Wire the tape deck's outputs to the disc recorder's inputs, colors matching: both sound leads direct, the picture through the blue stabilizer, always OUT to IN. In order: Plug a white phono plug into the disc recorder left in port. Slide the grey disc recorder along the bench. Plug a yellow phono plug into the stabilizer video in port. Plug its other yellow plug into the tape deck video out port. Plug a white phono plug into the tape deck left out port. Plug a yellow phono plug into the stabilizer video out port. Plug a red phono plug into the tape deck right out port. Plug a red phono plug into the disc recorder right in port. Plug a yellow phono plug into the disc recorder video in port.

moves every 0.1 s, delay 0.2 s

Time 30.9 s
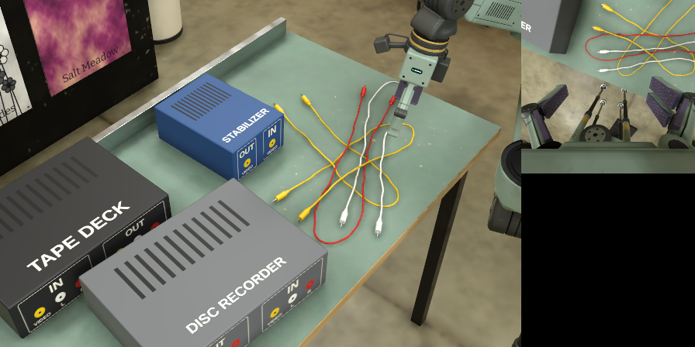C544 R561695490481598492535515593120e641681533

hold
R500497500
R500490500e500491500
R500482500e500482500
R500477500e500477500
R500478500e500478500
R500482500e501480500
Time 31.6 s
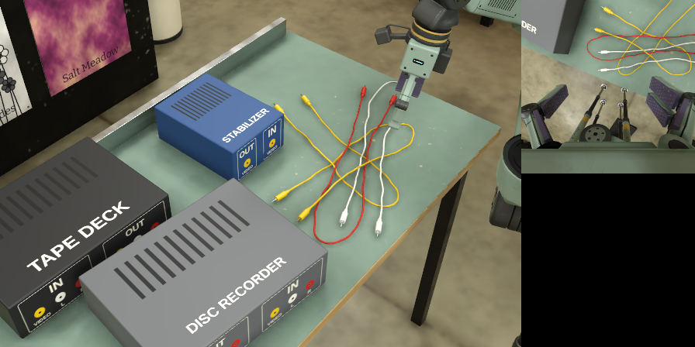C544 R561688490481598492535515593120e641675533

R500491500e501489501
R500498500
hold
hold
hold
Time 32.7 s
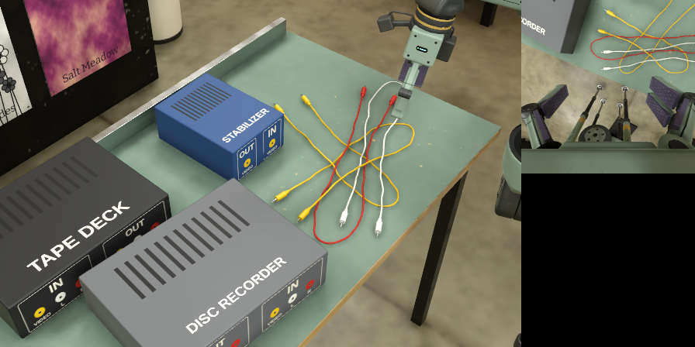C544 R561683486481598491535515593120e641669528

B485534500
B486530500
B489523500
B494514500
hold
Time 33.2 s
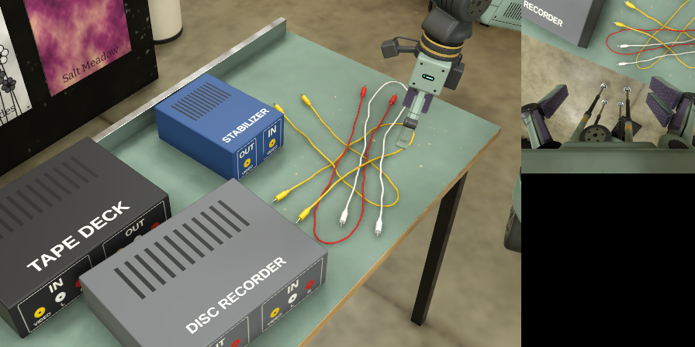C544 R560683467481598492535515593120e640669510

hold
hold
hold
hold
hold
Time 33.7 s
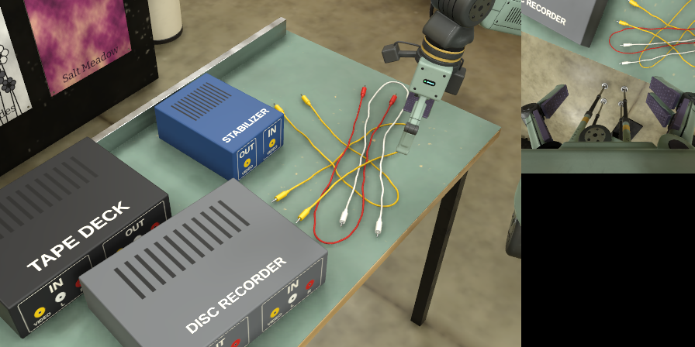C544 R560683466481598492535515593120e640669509

hold
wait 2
R500507501500502499460
R499513502500505498460
R498517503500509496460
R499519503500513494460
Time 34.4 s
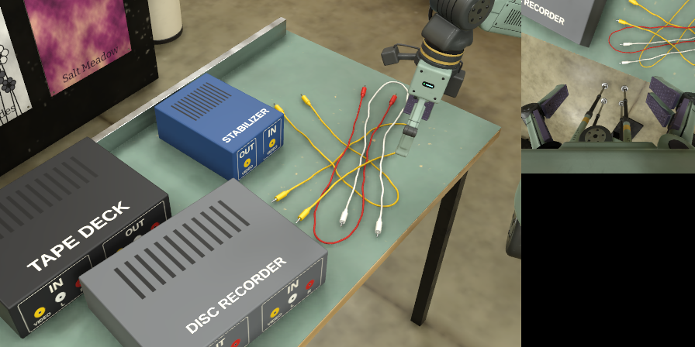C544 R560686467482598492538514591115e640670509

R499519502500515493460
R499519503501516493460e494497500
R499519503502517493460e493497501
R499519503502517494460e493499502
R499519503502517495468e492501503
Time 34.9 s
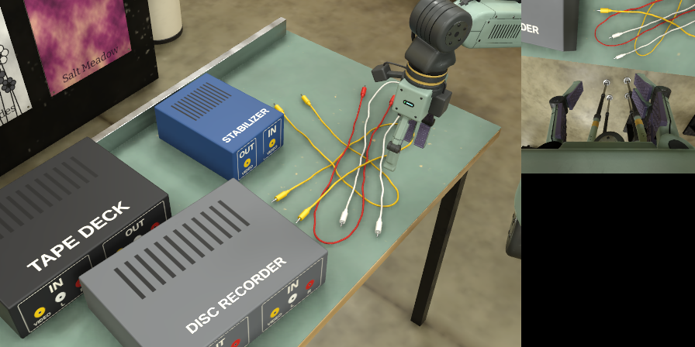C544 R559696468493600497563507577072e639668508

R499520503501517495500e493501502
R498520502501517497500e495503503
R498520502501517498500e496508505
R498520503500518499500
R498520503500518500500
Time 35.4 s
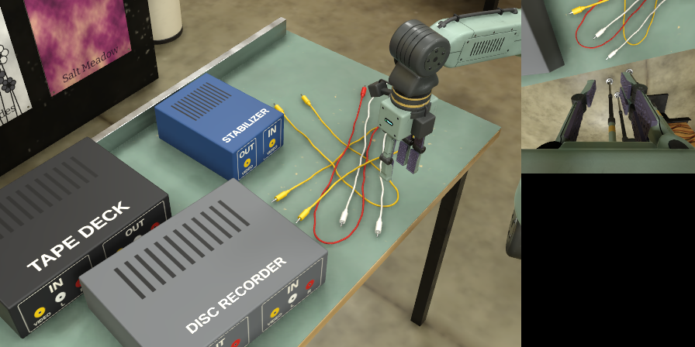C544 R558707470500600500585500553040e635669510

R499520503500518501500
R499521502500518501500
R498520503501518500500e502502501
R498520503501518500500e499509505
R498520503500517501500
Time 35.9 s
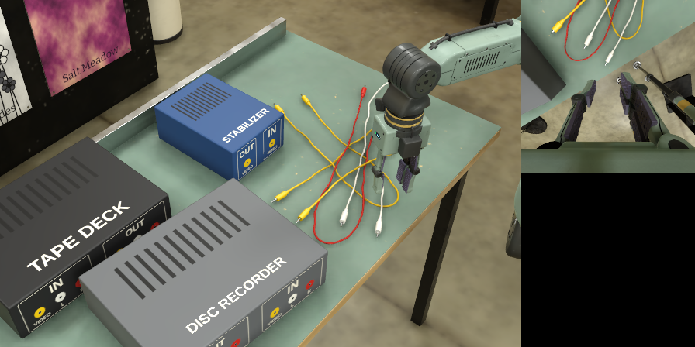C544 R557719471500600500598500521040e638670510

R498521503500518501500
R498520503501518501500e501507503
R498520502501517501500e498514507
R498519502500514501500e499512505
R499518502500512501500
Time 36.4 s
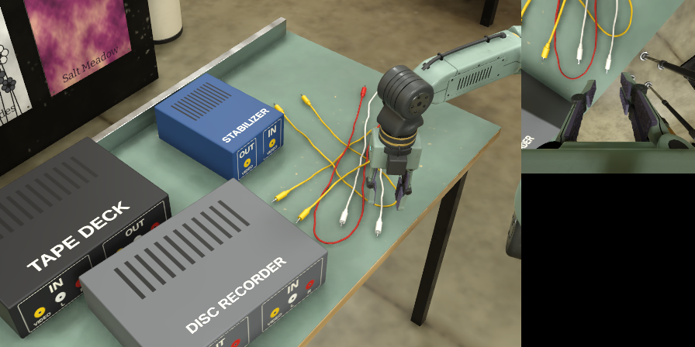C544 R556730473499600501599501488040e638675512

R499514502500508501500
R499509501
R499505501
hold
R500500500
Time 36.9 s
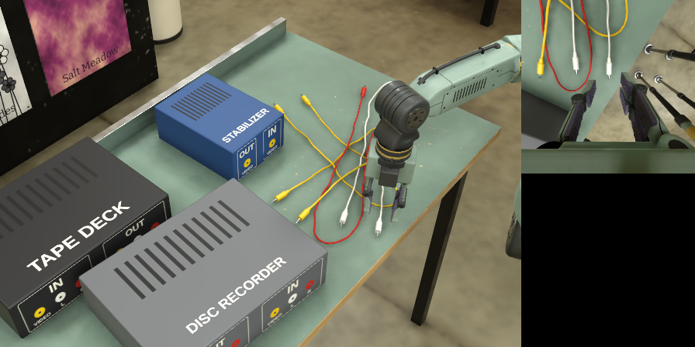C544 R556736473498600501597502476040e638677513

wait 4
R501506503500500500488
R502513507500500499500
R503522512
R504527514499499499500e507514502
R503526510499499499500e505512502
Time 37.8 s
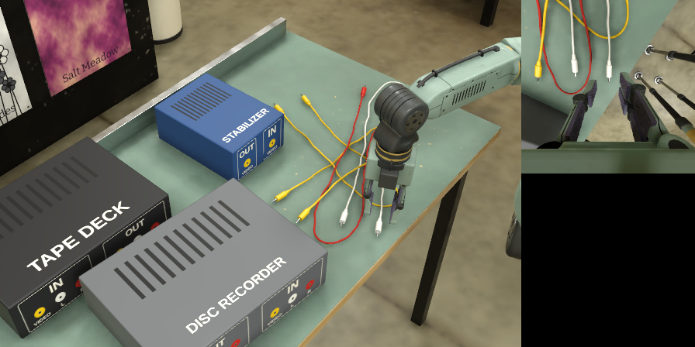C544 R556740476499600501597501476030e639681513

R502522505e502509502
R501516502
R500509501
R500504500
hold
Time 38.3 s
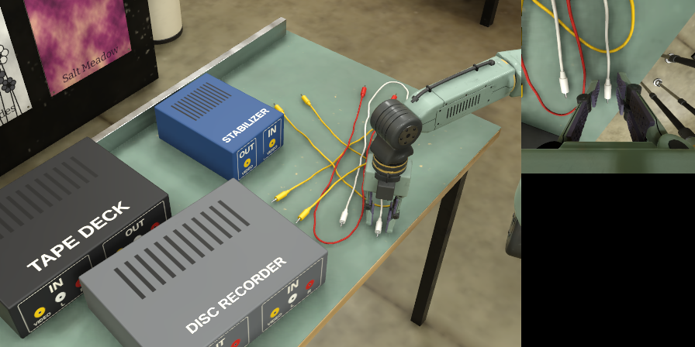C544 R557752479500600500597500477028e640685514

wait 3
R500502500500500500490
R500502500500500500490
R500502499500500500490
R500502499500500500476
hold
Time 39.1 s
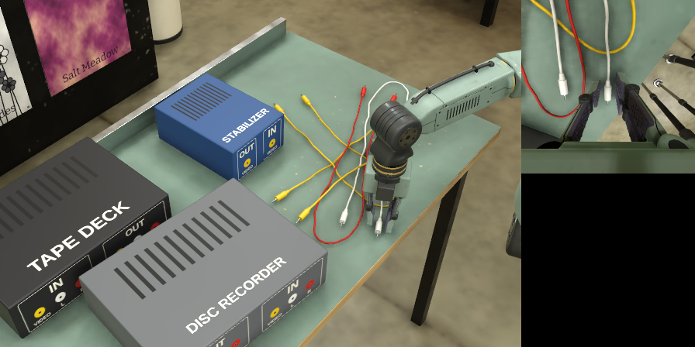C544 R557752479500600500597500477019e640686514

hold
R499501500
hold
hold
hold
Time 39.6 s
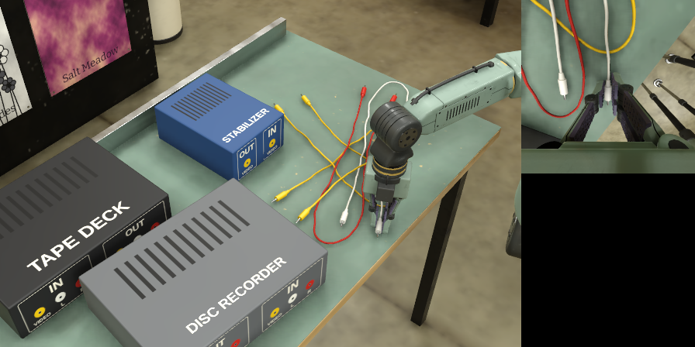C544 R557752479500600500597500477010e640686515

hold
hold
R500492500
R499482499500501500500
R497473494500506500500
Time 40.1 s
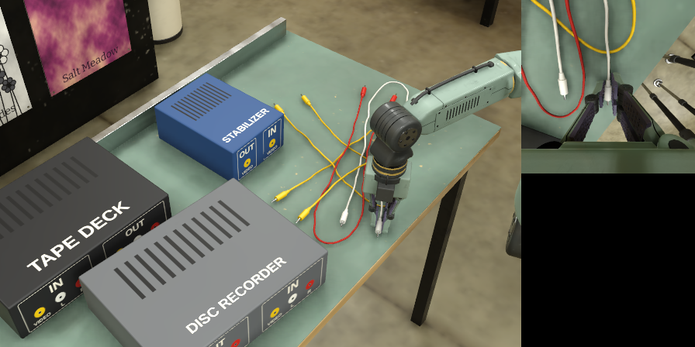C544 R557751479500600500597500477010e640685514

R495469488500512500500e492476495
R493472486500516500500e489476495
R493477486500517500500e486487499
R493479486499518500500e485497503
R493480485499518500500e485493501
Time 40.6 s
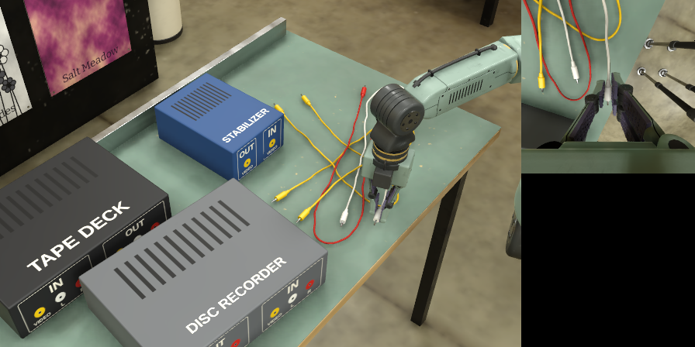C544 R555737474500600501590501456010e636676513

R493482484500518500500e483491500
R492482484500518500500e480494501
R492484483499518500500e478498502
R491485481499519500500e476497502
R491488480500518500500e477490498
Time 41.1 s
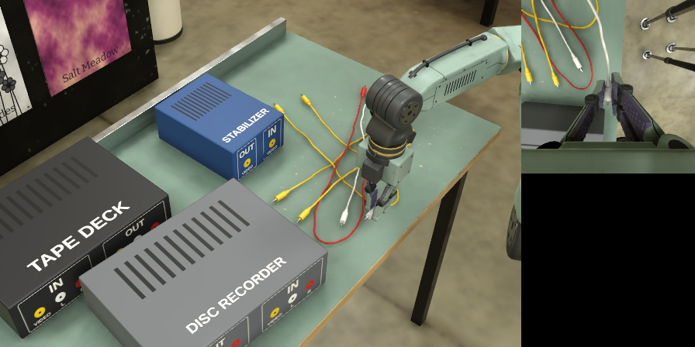C544 R550727465500600500570500428010e626673514

R490490479500518500500e476489497
R490492478500518500500e474493498
R489494478499518500500e472497499
R489496477499518500500e471499499
R489497477500518501500e471500498
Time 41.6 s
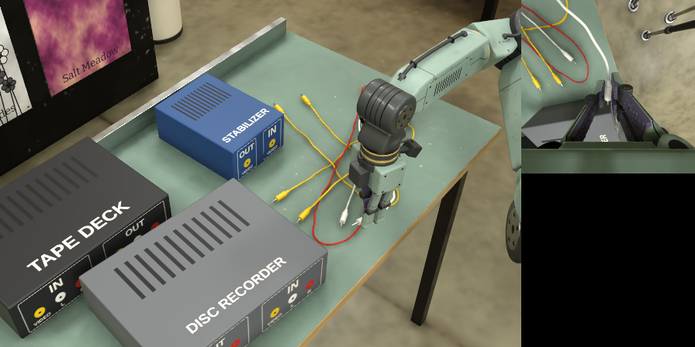C544 R545721454500600500542500409010e612669513

R489498477500518502500e472500497
R489500478499518503500e474501496
R489501477499518503500e474502496
R489502477499518504500e474503495
R489503477499518504500e475504496
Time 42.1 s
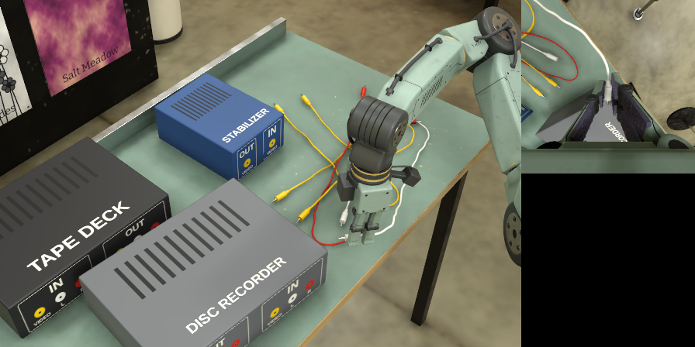C544 R539721441497600500509501400010e597669511

R490505478498518505500e475506496
R490507478498517505500e475508496
R490508479497517505500e476509495
R490509479497518504500e474511494
R490511480496518503500e475512494
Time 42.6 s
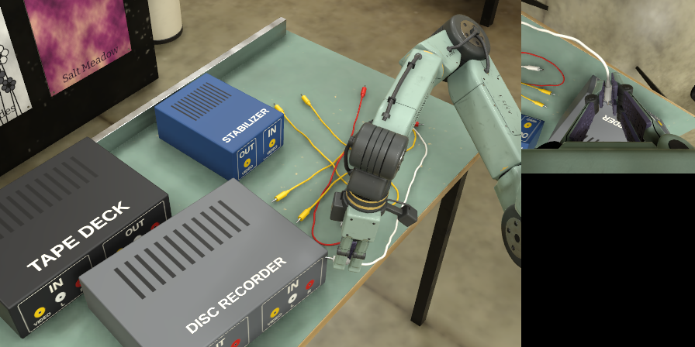C544 R533724429489599500476497403010e583672508

R491514481496517501500e475513493
R492515482497517499500e477506490
R493516483498518497500
R493517484498518496500
R492518486498517495500e477508488
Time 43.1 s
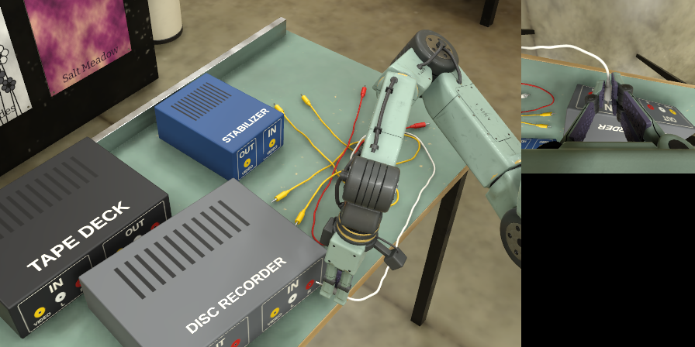C544 R528731419489599499445493416010e570675503

R491520488499516494500e473519489
R489522495500512494500e480518492
R486522501501508495500
R489515505500503497500
R493509506500501499500
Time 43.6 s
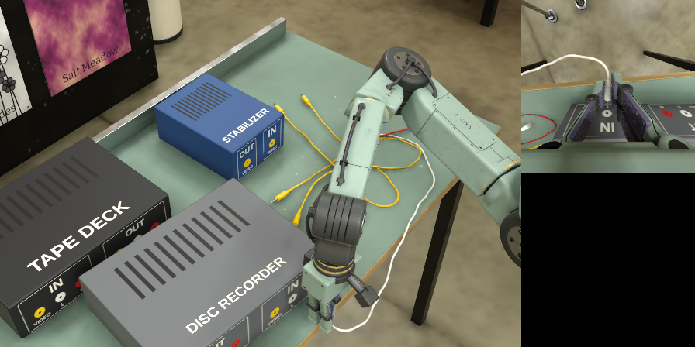C544 R522742415499600500426499433010e559682498

hold
hold
hold
R500500500
hold
